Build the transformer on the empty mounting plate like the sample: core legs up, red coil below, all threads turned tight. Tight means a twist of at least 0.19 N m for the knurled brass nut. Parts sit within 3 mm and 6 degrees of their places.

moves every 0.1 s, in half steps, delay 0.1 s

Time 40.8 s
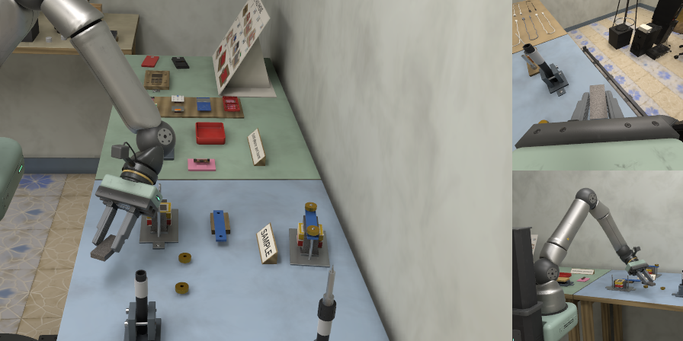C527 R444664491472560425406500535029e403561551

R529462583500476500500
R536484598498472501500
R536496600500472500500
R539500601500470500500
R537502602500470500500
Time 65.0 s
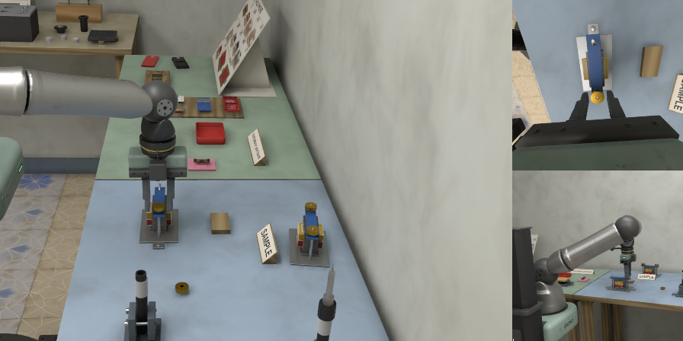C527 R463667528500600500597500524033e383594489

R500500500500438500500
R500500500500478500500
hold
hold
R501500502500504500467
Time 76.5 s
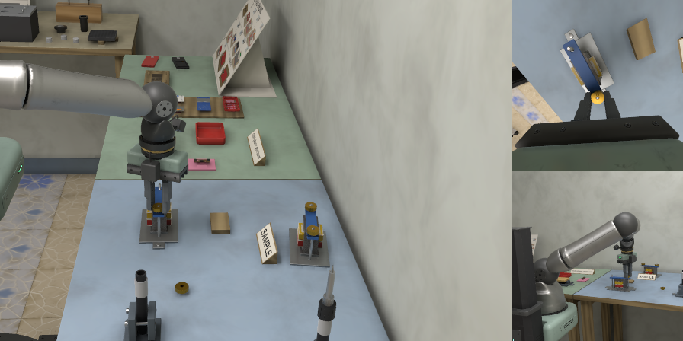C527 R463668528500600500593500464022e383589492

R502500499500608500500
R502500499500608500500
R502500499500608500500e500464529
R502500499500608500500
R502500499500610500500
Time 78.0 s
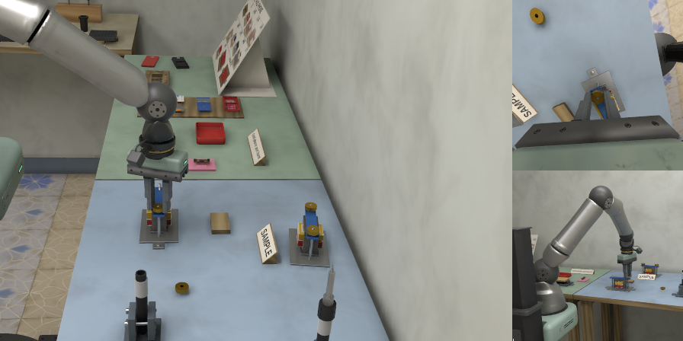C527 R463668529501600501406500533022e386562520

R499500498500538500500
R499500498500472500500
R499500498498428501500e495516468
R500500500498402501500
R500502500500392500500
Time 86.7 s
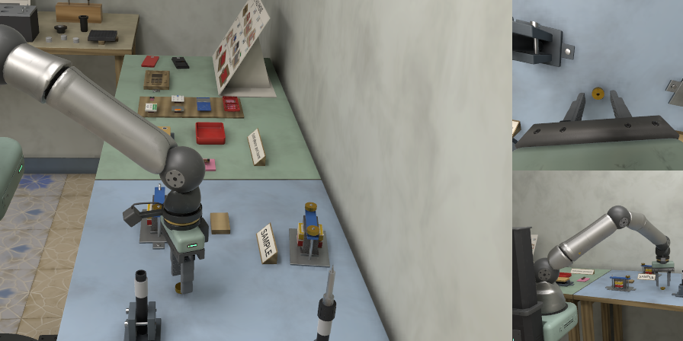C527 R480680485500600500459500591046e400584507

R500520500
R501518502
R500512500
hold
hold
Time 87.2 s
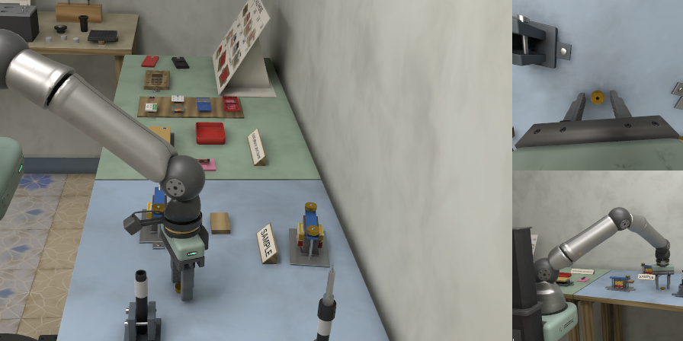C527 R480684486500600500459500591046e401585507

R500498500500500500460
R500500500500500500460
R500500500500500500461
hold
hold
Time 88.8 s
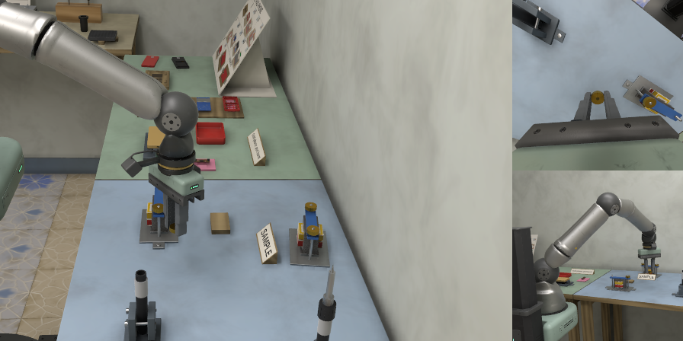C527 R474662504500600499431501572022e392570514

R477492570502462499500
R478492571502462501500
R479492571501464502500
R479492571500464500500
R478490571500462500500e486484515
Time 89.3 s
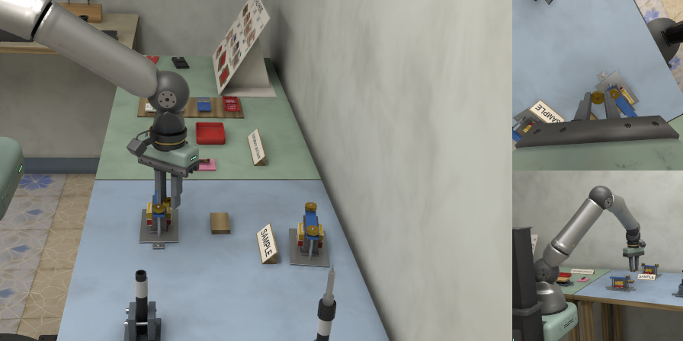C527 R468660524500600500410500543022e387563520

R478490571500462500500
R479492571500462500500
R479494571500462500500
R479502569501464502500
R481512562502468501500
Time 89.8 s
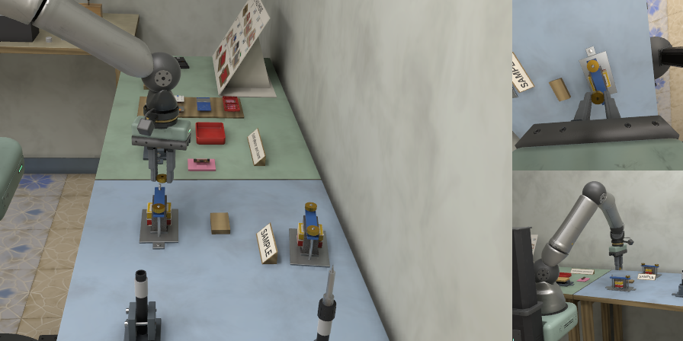C527 R462658544500600499400500507022e384558525

R487524541502480499500
R495530518500490500500
R499520504
hold
hold
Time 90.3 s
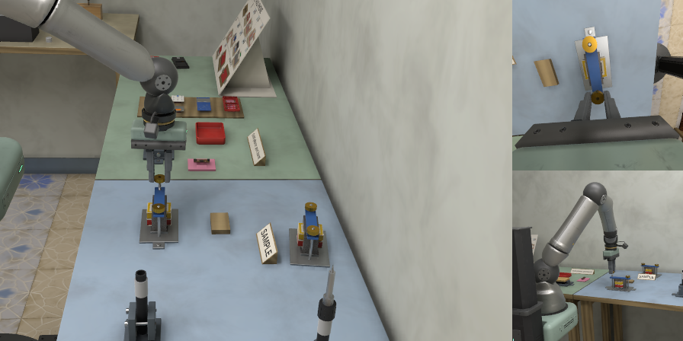C527 R460663551500600500400500494022e386559526

R500500500
R500502500
hold
R500504500
R500508500
R500510500
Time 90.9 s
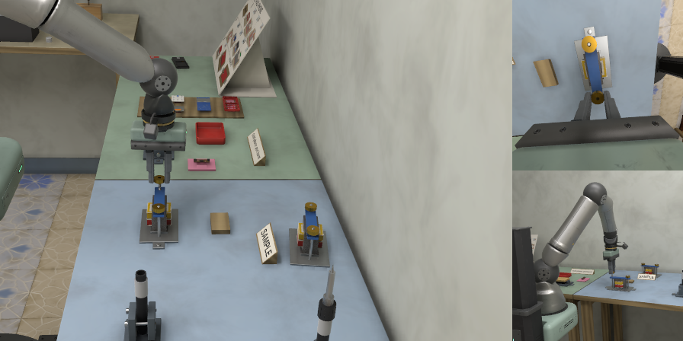C527 R460664551500600500400500494022e386559526

R500510500
R500510500
R500512500
R500510500
hold
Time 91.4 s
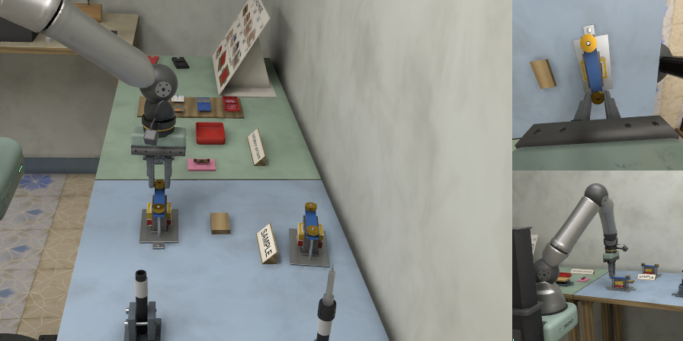C527 R460667551500600500400500494022e388560525

hold
R500504500500456500511e501516475
R500504500500414500500
R500500500500398500500
R501496502500396500500
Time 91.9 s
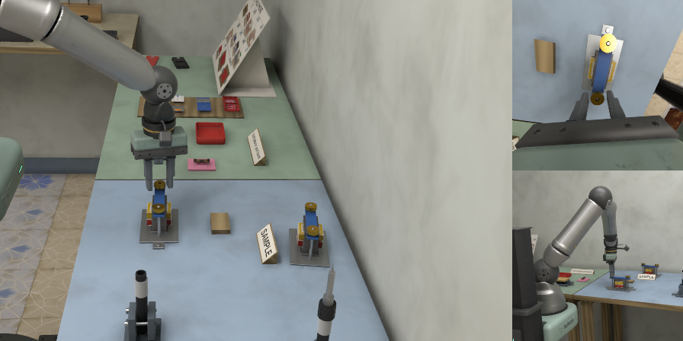C527 R460668551500600500411500454033e388563521

R500498500502398499500e503534453
R499500498502398499500
R499502498500398500500
R500502500500398500500
R501500502500398500500e505542461
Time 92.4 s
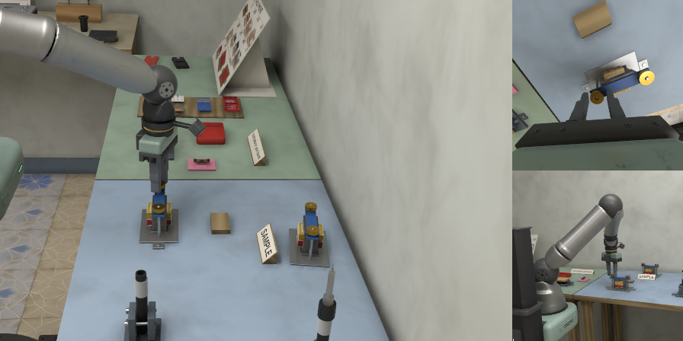C527 R460667551500600500490500401033e389571509

R500500500500398500500
R500500500500398500500
R500500500500398500500
R500502500500398500500e505544469
R500502500502398499500
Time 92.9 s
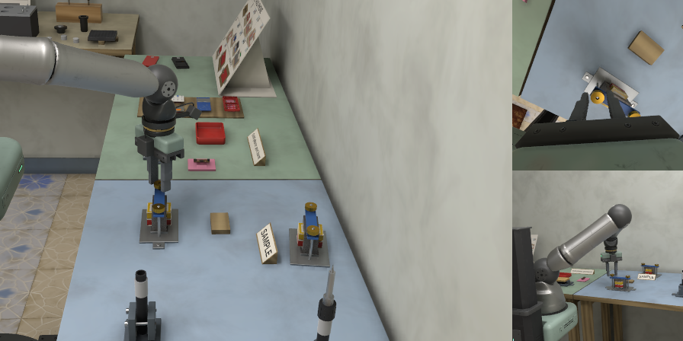C527 R460667551500600500577500436033e390582500

R500500500500398500500
R500500500500398500500
R501500502500398500500e506542479
R500500500500398500500
R500500500500398500500
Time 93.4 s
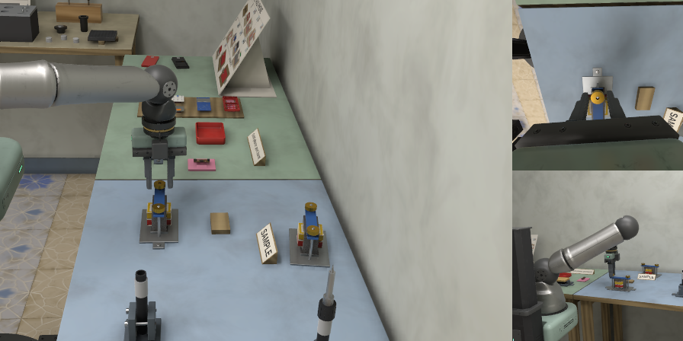C527 R460667551500600500596500529033e392594494

R500500500500398500500
R500500500500398500500e509538487
R500500500500398500500
R500502500500396500500
R500500500500408500467e506530492
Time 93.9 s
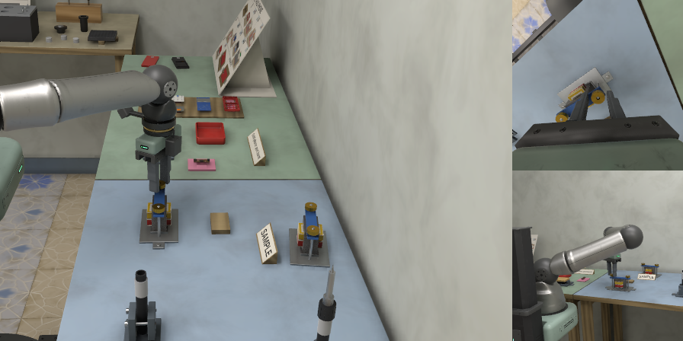C527 R460667551500600500530500595033e393603490

R500500500500464500500
R500500500500528500500
R500500500500572500500
R500500500500594500500e494472508
R499500498498602501500
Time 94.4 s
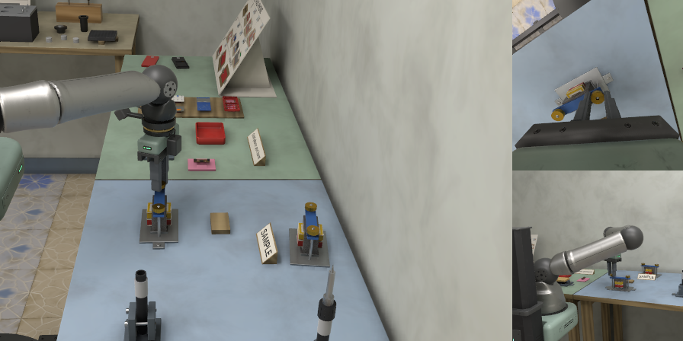C527 R460667551500600501537499593023e394604490

R499500498500604500500
R500500500500604500500e496466514
R500500500500604500500
R500500500500604500500
R500500500500602500500e494466516
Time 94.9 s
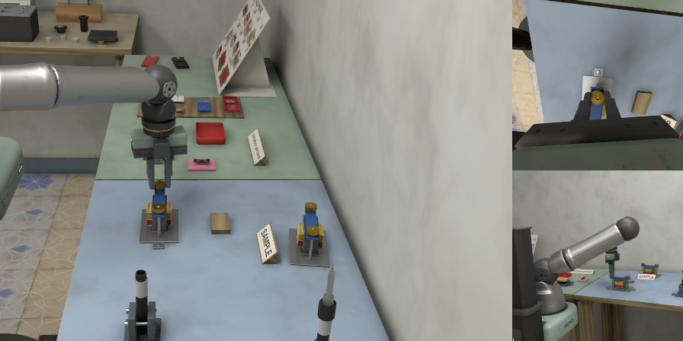C527 R460667551500600500598499520023e392595493

R500500500501602502500
R500500500500604500500
R500500500500604500500
R500500500500602500500e495464525
R500500500498602501500
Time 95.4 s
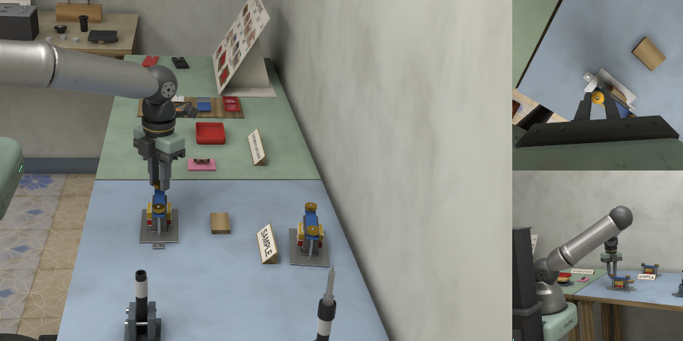C527 R460667551500600501571500429022e390584499

R500500500500604500500
R500500500500604500500
R500500500498602501500e498464534
R500500500499602502500
R500500500501604502500
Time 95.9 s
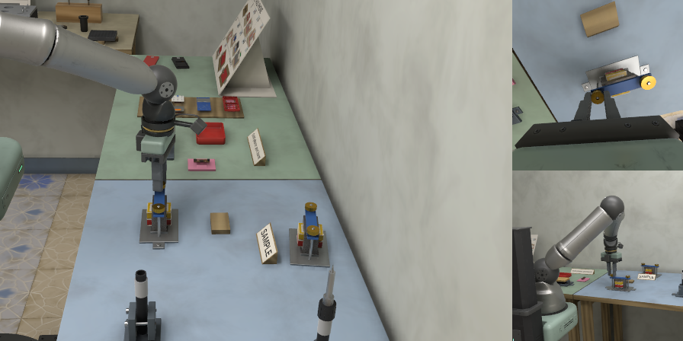C527 R460667551500600500481500402022e389573508

R501500498500604500500
R501500498498602501500
R499500498498602501500e499472540
R499500498498604501500
R499500498500604500500
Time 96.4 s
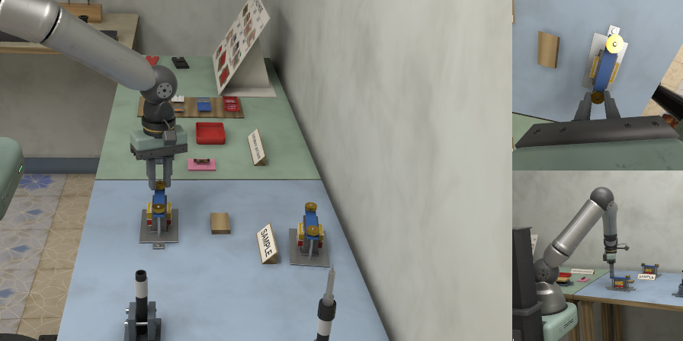C527 R460667552500600501407501462022e388564519

R499500498500602500500
R499500498499602502500
R499500498499592502511
R499500498500536500500
R500500500500472500500e501508483
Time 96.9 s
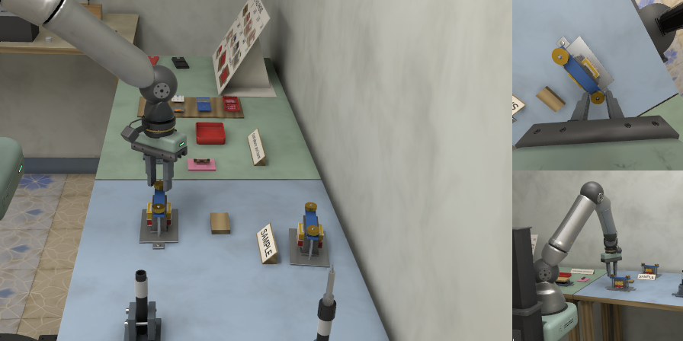C527 R460667551500600500412500548033e388557531

R500500500501428502500
R502500499500404500500
R500500500500394500500
R498500501500392500500e501528454
R500500500500392500500
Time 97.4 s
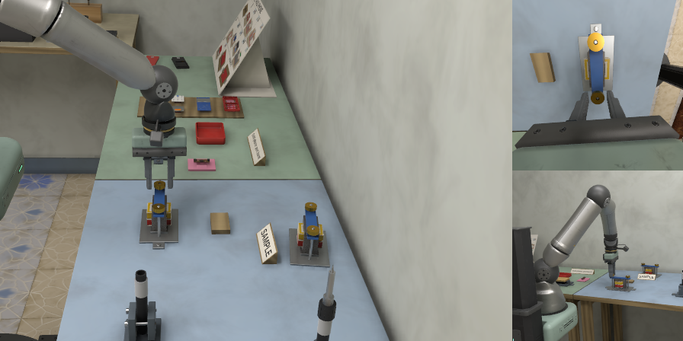C527 R460667551500600500404500472033e388561523

R500502500499394498500
R501502502499394498500e501536456
R500500500500394500500
R499500498500394500500
R500500500500394500500
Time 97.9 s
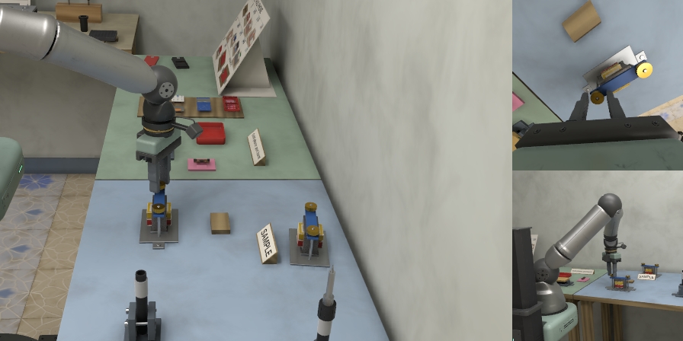C527 R460667551500600500474500404033e389571510

R500500500500392500500e507544460
R500500500500392500500
R500500500500394500500
R501500502500394500500
R500502500500394500500e506546471
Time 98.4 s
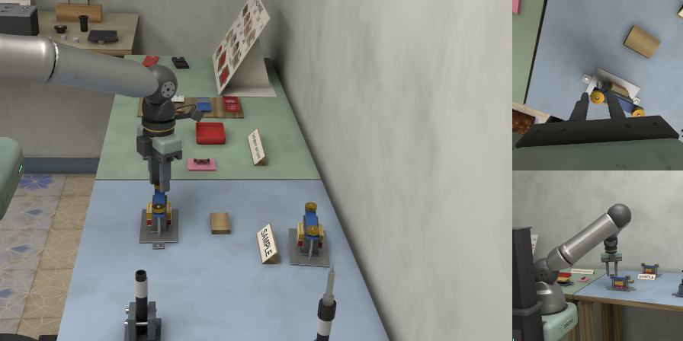C527 R460667551500600500569500428033e390582501

R500502500500394500500
R500500500500394500500
R500500500500392500500e508542479
R500500500500392500500
R500500500500394500500
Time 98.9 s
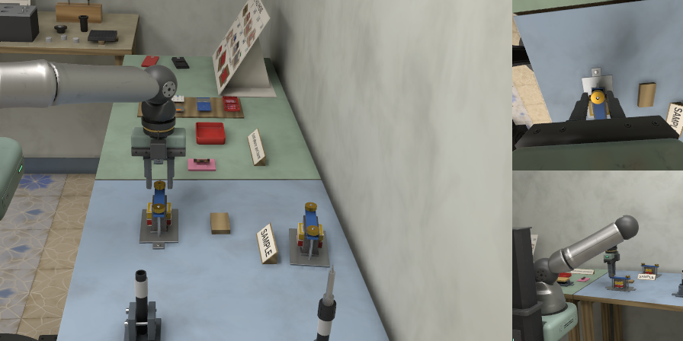C527 R460667551500600500598500521033e392593494

R500500500500394500500e509538487
R500500500500400500500
R500502500500438500500
hold
hold
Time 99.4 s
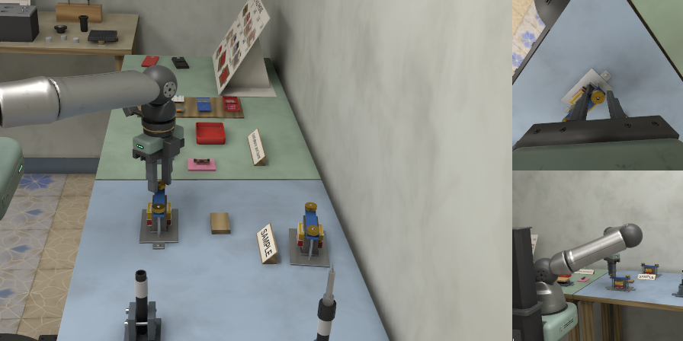C527 R460667551500600501554499584033e393602490

hold
R500500500500504500467
R500500500500514500500
R500500500500548500500e499490504
R500500500500584500500
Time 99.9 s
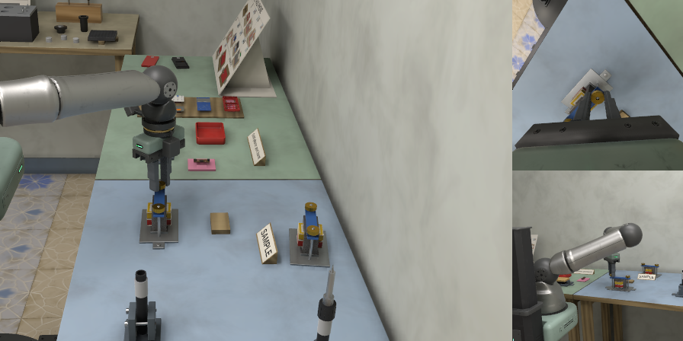C527 R460667551500600500562499578023e393601491

R500500500500598500500
R500500500500600500500e494466514
R500500500501602502500
R500500500501602502500
R500500500500602500500e493462519
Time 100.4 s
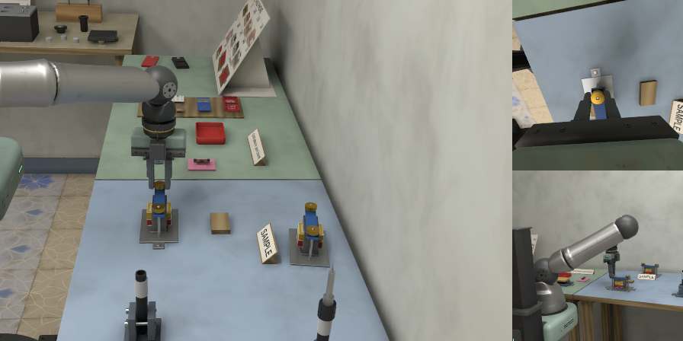C527 R460668551500600501600500496023e392593494

R500500500498602501500
R500500500498600501500
R500500500500600500500e494464523
R500500500500602500500
R500500500500602500500
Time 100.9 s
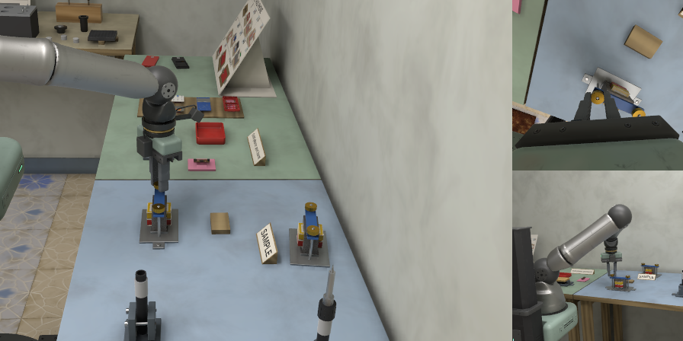C527 R460668551500600501553501416022e390582500

R502500499500602500500e495462531
R502500499498600501500
R502500499498600501500
R502500499500602500500e496466537
R501500498500602500500
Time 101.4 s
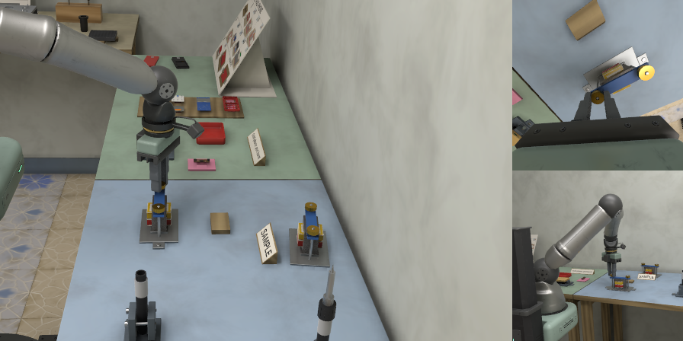C527 R460668552500600501460501408022e389571510

R501500498498602501500
R501500498498600501500
R499498498500600500500e499474538
R499498498498602501500
R499498498499602502500
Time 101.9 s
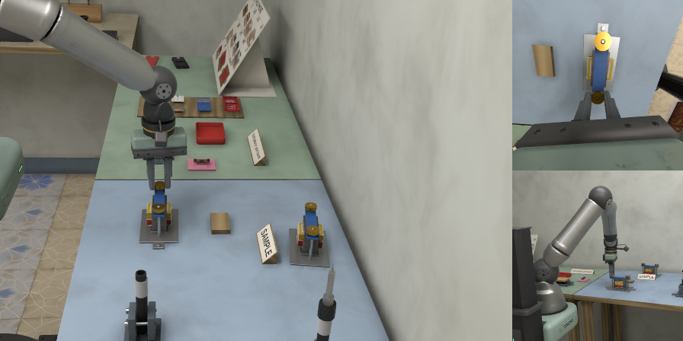C527 R460668552500600501402501481022e388563521

R499498498501602502500
R499498498500590500511
R499498498498534501500
R499498498498472501500e502508485
R500502500500428500500
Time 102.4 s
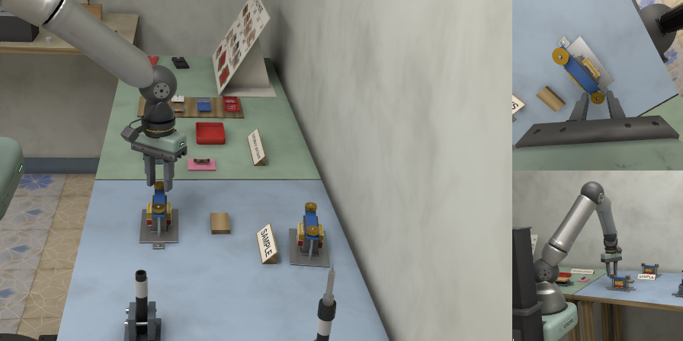C527 R460667551500600500409500541033e388557530

R500502500500404500500
R500500500500396500500
R500500500500394500500e501530454
R500500500500394500500
R500500500500394500500
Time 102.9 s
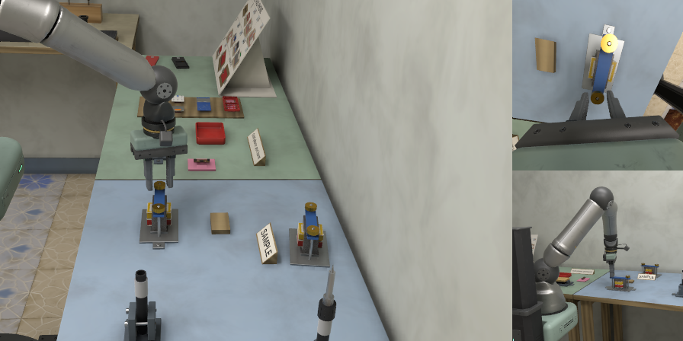C527 R460668551500600500412500452033e388564519

R500500500500394500500
R500502500500394500500e503540455
R501502502500394500500
R500500500500394500500
R500500500500394500500
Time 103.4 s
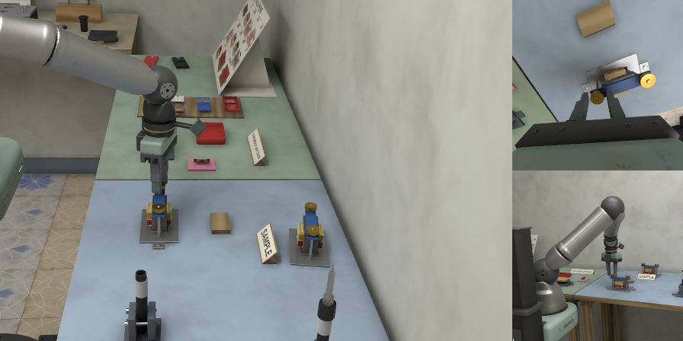C527 R460668551500600500495500400033e389574508

R500500500500394500500e506544463
R500500500502394499500
R500502500502396499500
R500502500500396500500
R501500502500394500500e507544475
